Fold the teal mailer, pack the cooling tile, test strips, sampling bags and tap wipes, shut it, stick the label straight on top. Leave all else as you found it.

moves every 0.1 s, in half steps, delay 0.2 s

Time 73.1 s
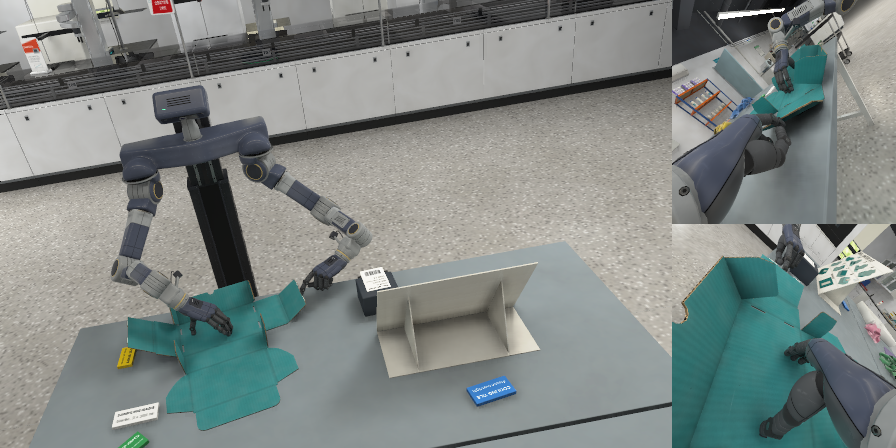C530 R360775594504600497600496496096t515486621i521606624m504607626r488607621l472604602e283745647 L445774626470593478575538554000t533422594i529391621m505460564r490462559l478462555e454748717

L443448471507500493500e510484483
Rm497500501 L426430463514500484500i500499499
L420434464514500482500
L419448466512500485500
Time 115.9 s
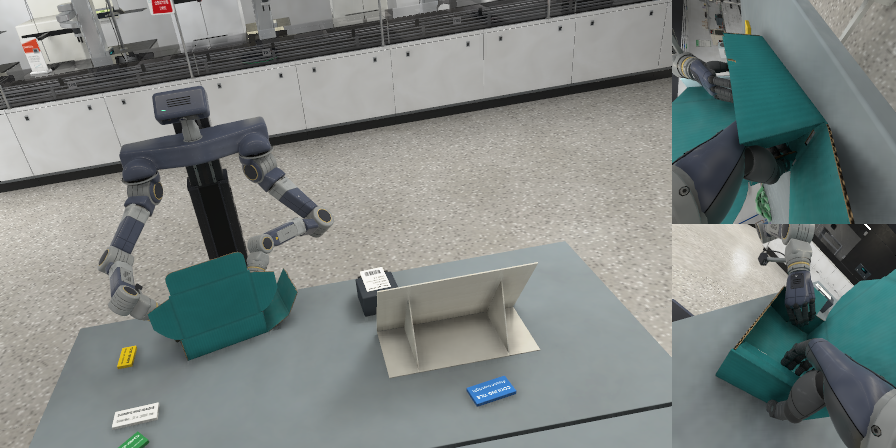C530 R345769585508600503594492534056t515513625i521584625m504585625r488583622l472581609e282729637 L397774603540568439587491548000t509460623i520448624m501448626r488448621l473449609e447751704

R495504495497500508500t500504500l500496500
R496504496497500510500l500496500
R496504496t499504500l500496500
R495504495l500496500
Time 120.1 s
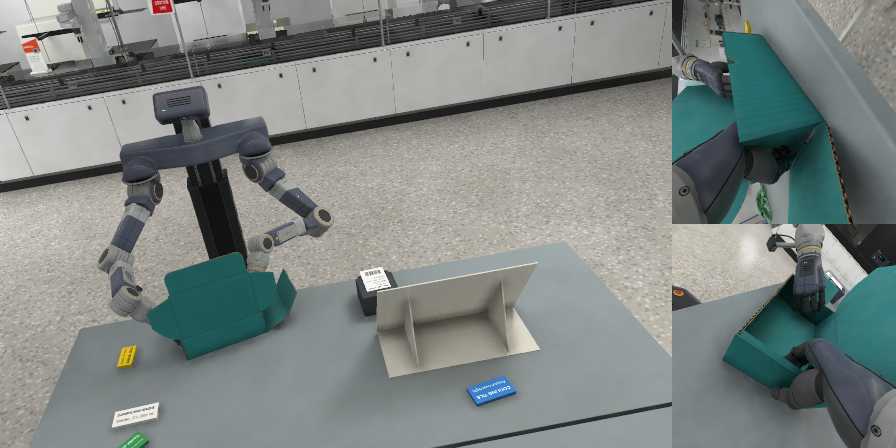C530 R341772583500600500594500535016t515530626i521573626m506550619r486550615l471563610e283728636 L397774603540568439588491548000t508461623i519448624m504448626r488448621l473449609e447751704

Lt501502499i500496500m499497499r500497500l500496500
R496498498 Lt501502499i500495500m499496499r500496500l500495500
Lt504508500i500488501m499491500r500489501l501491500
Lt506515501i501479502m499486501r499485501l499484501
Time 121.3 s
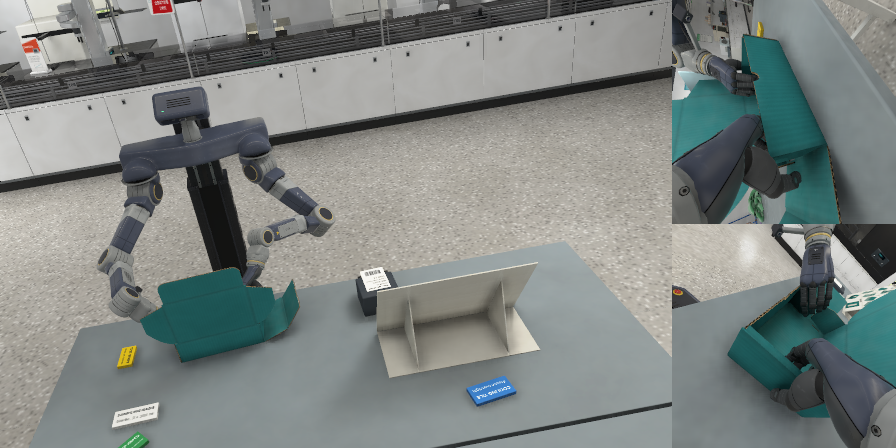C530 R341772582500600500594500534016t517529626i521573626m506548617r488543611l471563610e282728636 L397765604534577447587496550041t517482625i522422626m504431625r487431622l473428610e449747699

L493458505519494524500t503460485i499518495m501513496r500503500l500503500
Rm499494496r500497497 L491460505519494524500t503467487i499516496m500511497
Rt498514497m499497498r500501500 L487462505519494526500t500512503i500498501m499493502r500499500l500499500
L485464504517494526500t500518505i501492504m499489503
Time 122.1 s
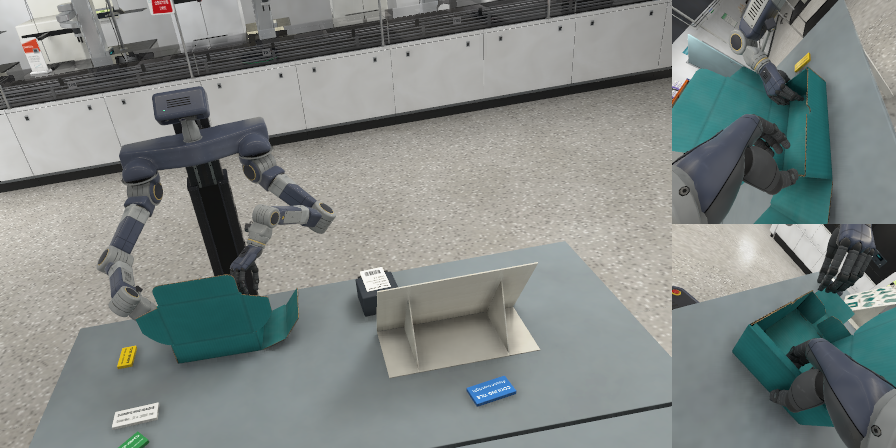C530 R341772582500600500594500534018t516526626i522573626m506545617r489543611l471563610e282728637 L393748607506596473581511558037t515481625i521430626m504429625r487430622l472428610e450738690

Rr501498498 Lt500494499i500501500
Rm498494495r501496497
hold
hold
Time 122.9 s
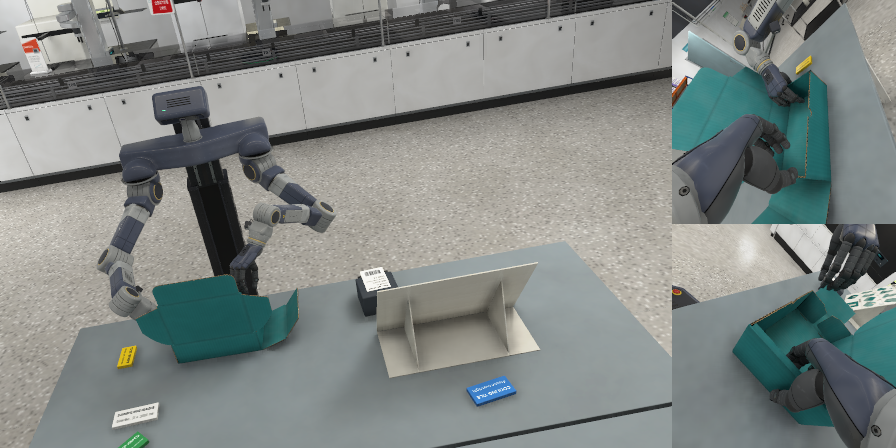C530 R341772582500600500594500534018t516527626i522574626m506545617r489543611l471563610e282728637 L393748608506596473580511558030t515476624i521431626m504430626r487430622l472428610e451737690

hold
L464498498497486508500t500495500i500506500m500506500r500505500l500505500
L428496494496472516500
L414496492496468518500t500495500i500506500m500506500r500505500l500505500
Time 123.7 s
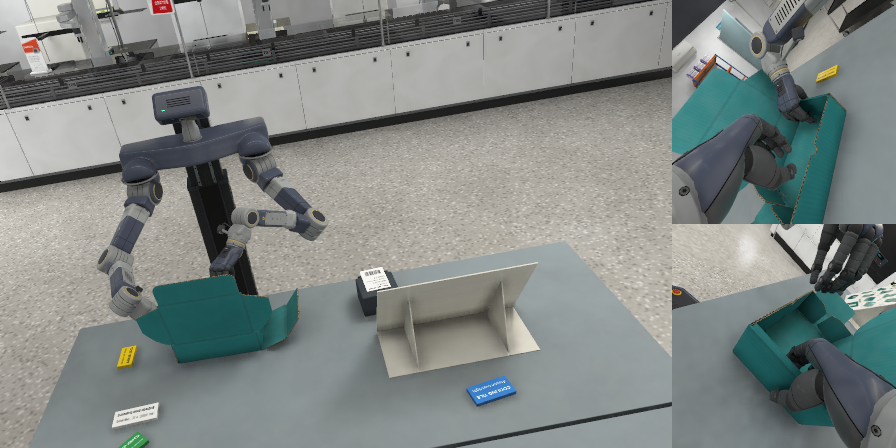C530 R341772582500600500594500534018t516527626i522574626m506545617r489543611l471563610e282728637 L371747606498595470558526578013t516468625i521440626m504440626r487439622l472437610e440743684

L416496492496468518500t499495500i500507500m500506500r500506500l500506500e440508463
L416498492496468518500t500495500m500506500r500506500l500506500e432508466
L416502492494470517500t500495500i500504499r500505500l500505499e427506469
L415518484495480511500t500495500i500502499e433502474
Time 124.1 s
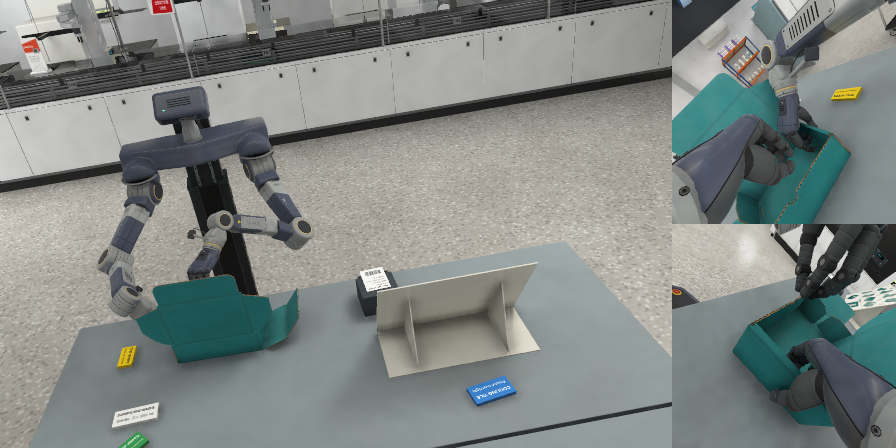C530 R341772582500600500594500534018t516527626i522574626m506546617r489543611l471563610e282728636 L352746604493594466533534588000t515463625i521448626m504447626r487446622l472444610e426746676

L422534479497490506500t500498499i500501499m500501499e442500479
L453524486t501488496i499506498m500503498
Lt503475488i498514494m501507496
L502500502t506463479i498522489m501510494
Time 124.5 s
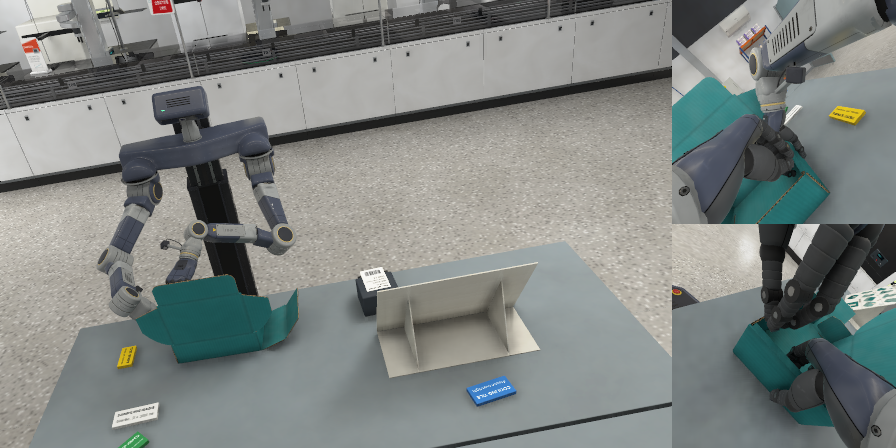C530 R341772582500600500594500534018t516527626i522574626m506546617r489543611l471563610e282728636 L336751600491593463522538590000t515459624i521449626m504450625r487449622l472448609e413746671

L504500502t507463477i499524487m501510494
hold
hold
hold
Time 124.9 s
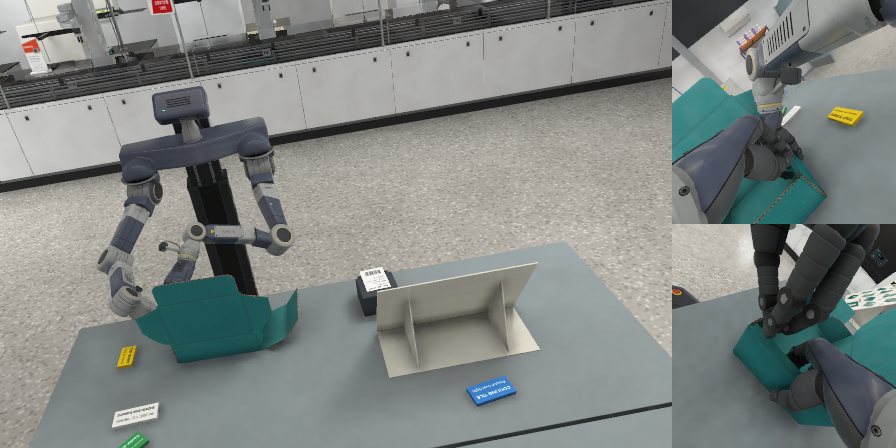C530 R341772582500600500594500534018t516527626i522574626m506546617r489543611l471563610e282728637 L336751600491593463522538590000t515454622i521449626m507451624r487449622l472448609e413746672

L502498502
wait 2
L512506499
L523514497
L518522498
L506524501
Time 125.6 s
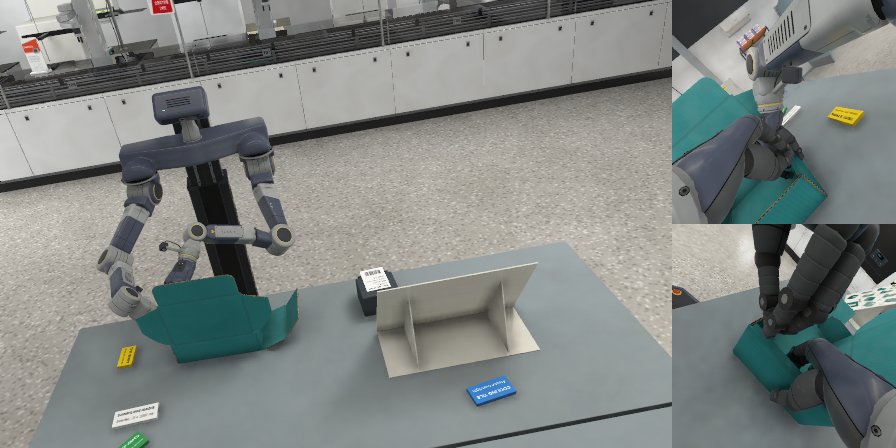C530 R341772582500600500594500534018t516527626i522574626m506546617r489543611l471563610e282728636 L338753599491593463522538590000t516454622i522448626m508451624r487449622l472448609e415747673

R502502502 L502528502
R502504502 L504536502
R502506502 L506550503
R502508502 L506560501t505467479
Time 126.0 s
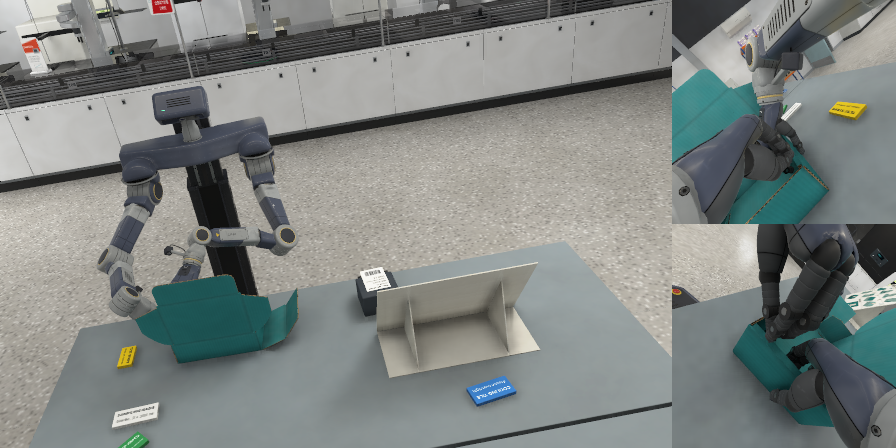C530 R341772582500600500594500534018t516527626i522574626m506545617r489543611l471563610e283728636 L340755599490592461522540589000t516454622i522448626m508451624r487449622l472448609e416750676

L506560499i497525487
L504560498
hold
hold
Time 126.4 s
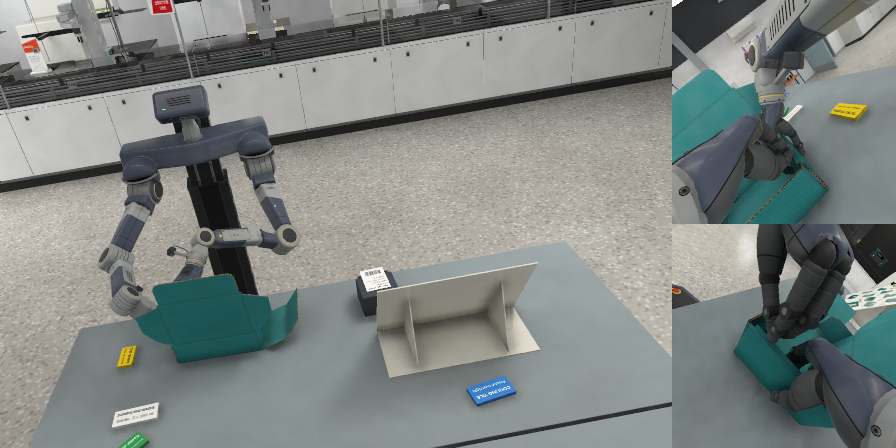C530 R341772582500600499594500534018t515526626i522574626m506545617r489543611l471563610e283728636 L340756600488590458522543587000t516453622i522447626m508450624r487449622l472448609e417751678

Rt500511498m499495496 Lr500499500l500499501
Rt500504500i500499500m499498499 Lt502480488i498514493m497504497r500492501l499493502
Rt500499500i500501500m500501500r500501500l500501500 Lt499510501i500491500m497486502r500481501l498481503
Rt500498500i501503500m501502501r500502500l500502500 Lt499533503i501476500m498472501r500471500l499473501
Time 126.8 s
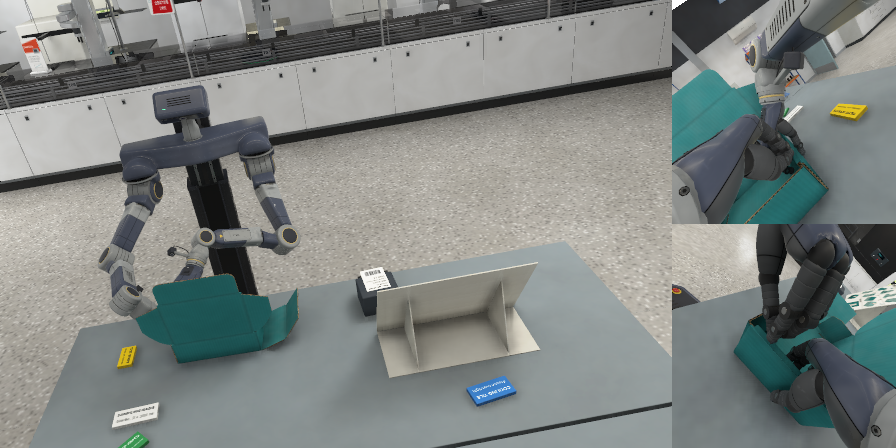C530 R341772583500600500594500534018t514526626i521573626m505545616r489543611l471563610e283728636 L340756600488590458522544587000t516453622i521446626m507450625r487447622l472445610e417752678

Rt500497499i500505500m501504501r499504501l500504500 Lt500536504i501470500m499472502r501478499l501476499
Rt500497499i500505500m501505501r499504501l500505500 Lt500529502i500471500m499483500l502485498
R500500498t501490498i500509499m502513504r498514506l500511500 Lt499533502i499478497m499489499r500490500l502492498
Rt501489498i499511499m501525506r498527509l500513500 Lt499535501i499494499r499487500
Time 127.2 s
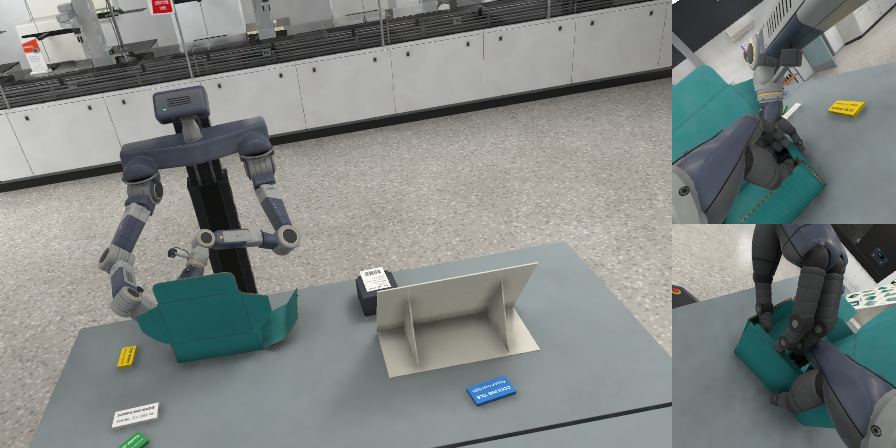C530 R341773582500600501594500534026t514522626i522578626m506549617r488546611l471567610e283728636 L340758600489591460522541588032t516466623i522417626m504421626r488426621l471416610e417752678

Rt500493499m500520506r499524507l501512499 Lt499536499i500502500r499485500
Ri498509500m499515504r501518504 Lt499538498i500506502r498484499
Rt500501500i498506500m497514504r500510502 Lt499540497i500504501r498483499
Ri499503500m497516504r501511502 Lt498543495m500497500r497481499
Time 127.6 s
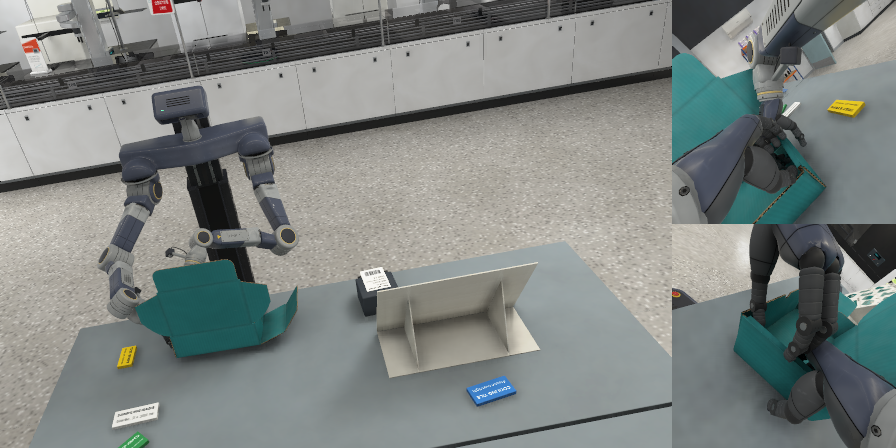C530 R340772582501600502594498533050t515513624i521588625m507567622r487569619l472581609e284727636 L340757599490592461522540589044t517474624i521413625m504417625r489423621l473412609e416750676

Rm496517504r500512502 L508548501m500497501r497480499
Ri500499500m497518504r500513502 L508528501t498521499i500503500m500499501r498489500
Rm496518504r500512502 L510504503t499499498i500510499m501503500r498493501e509492495
Ri501497500m497517504r500510502 L523468509t501481494i499517498m501509499
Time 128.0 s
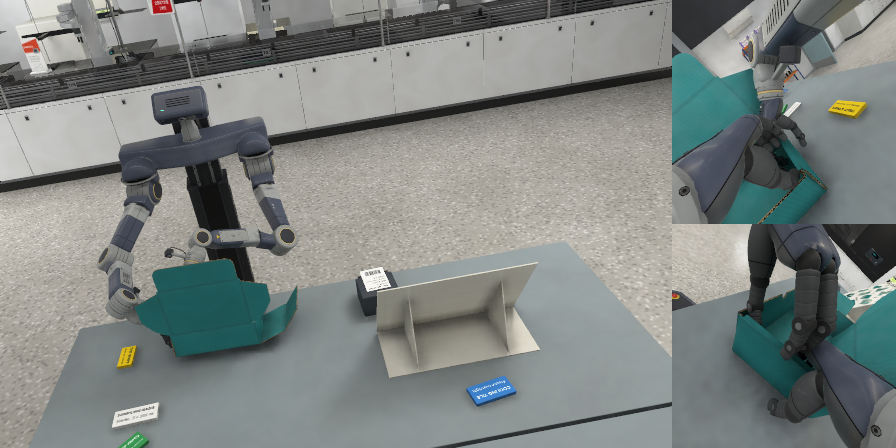C530 R340772581501600503595498532054t515514624i520591625m504575623r488578620l472582609e284727636 L340757599491592462521539589048t516479625i521415626m503416625r489420621l473412609e415750676

Ri501495500r500500501 L541432513t500513500i500497500m500499500r499494501
Ri501494500m502494500r500495500 L559432515500510502500t499517501m500495501r500497500
R498496504i500494500m503489499r500493500 L575456517502518500500
R500484502i500494500 L589476515502522500500t500507500i500496500e576498541
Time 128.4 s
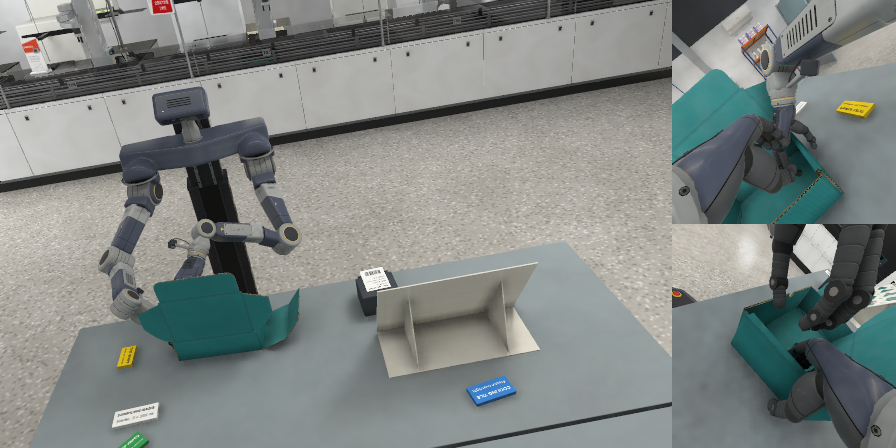C530 R341773582500600501594499534058t515514624i521585625m502590627r488584622l472582609e283728637 L348747601490593464524538589051t515484625i521419625m504418625r487414622l473412609e422747675

R502466500m501495499 L599488512502526500500t500502500r500501500e578500552
R502438502e493470489 L601492512500526500500e572500557
R502416504e491460487 L601492514500526500500
R505416505500504500500 L599492514502526498500
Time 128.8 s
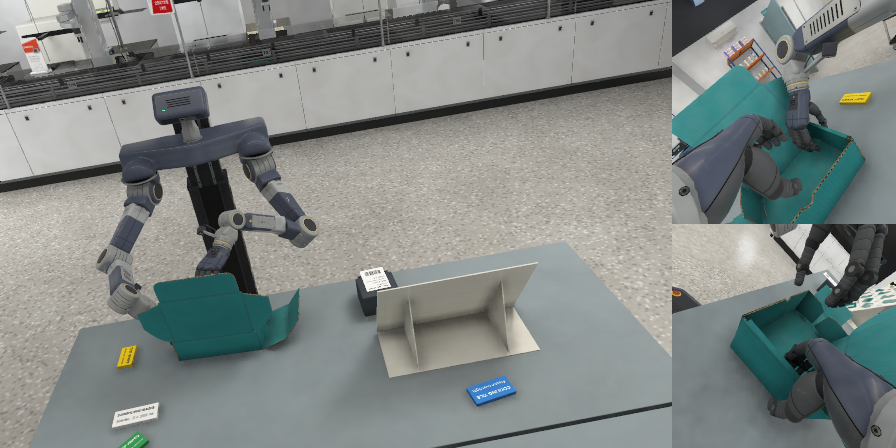C530 R341765582500600500594500534050t515514624i521580625m504580625r488580622l472582609e281725636 L369743603484593467540537584061t515491624i521415625m504416626r488415622l473412609e438747686

R512432503500510500500 L599494514502526498500
R523460507500520500500 L599496512502526498500
R533486510500528500500 L600494510502526498500
R537498508500532500500 L598494508502526500500
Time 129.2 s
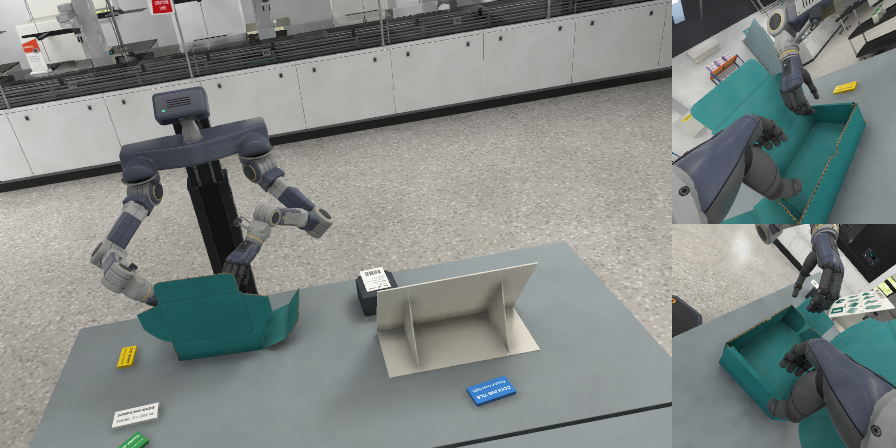C530 R344751583500600500597500526050t515514624i521580625m504579625r488580622l472582609e280720634 L391742606479593472556536574061t515492624i521415625m504416626r488415622l473412609e449745696

R539498509500532500500 L596496505502526502500
R539502511500532500500 L597498499500524502500
R537510510500530500500e497512506 L599500494498522502500
R529534507500522500500 L598502491496520504500
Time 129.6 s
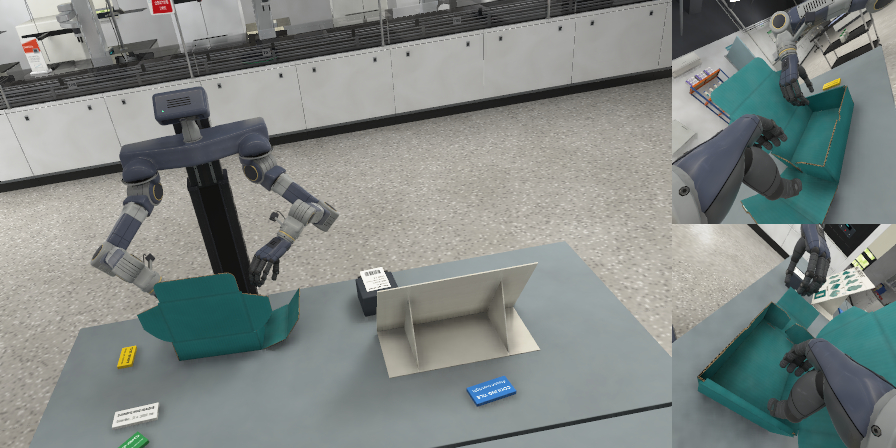C530 R353751584500600500600500501050t515514624i521580625m504579625r488580622l472582609e280724635 L414741607473593477569536562061t515492624i521415625m504416626r488415622l473412609e454741699

R521562507 L598502491496520504500e515458476
R516580504500502498500 L596506489498522502500e514444465
R512586503 L592512489498520504500e509438455
R506558503 L576532491495516505500
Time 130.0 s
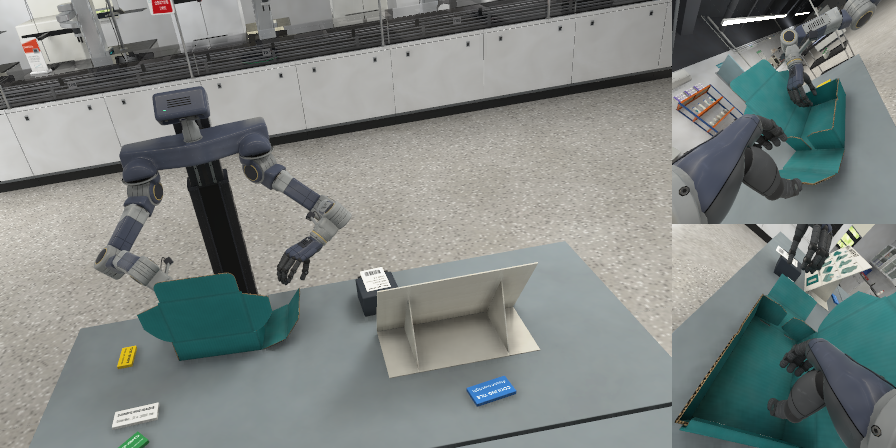C530 R359763585500600501600500491050t515514624i521580625m504579625r488580622l472582609e280730638 L436742604466592479577540549061t515492624i521415625m504416626r488415622l473412609e457732694

R502518502498500500500 L559554493495512507500
L535546496497506506500
hold
L500504502
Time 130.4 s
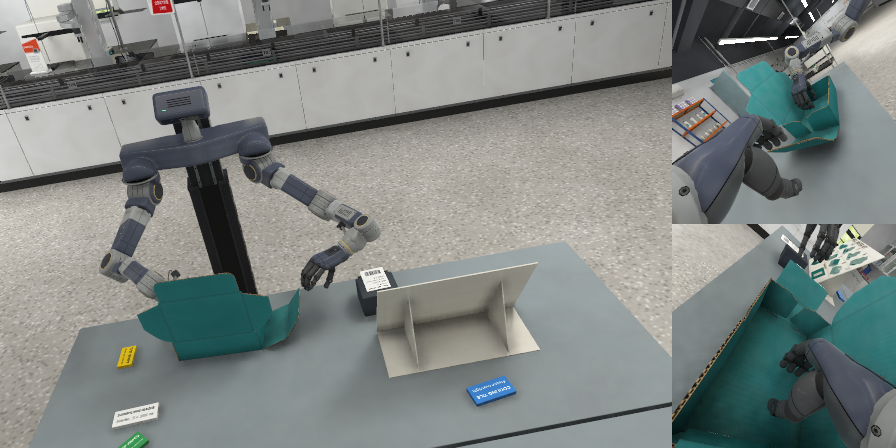C530 R360770585500600500600500491050t515514624i521580625m504579625r488580622l472582609e281733639 L449750602458589480579546540061t515492624i521415625m504416626r488415622l473412609e456724685

hold
L498500502500500500500
R498500502
hold
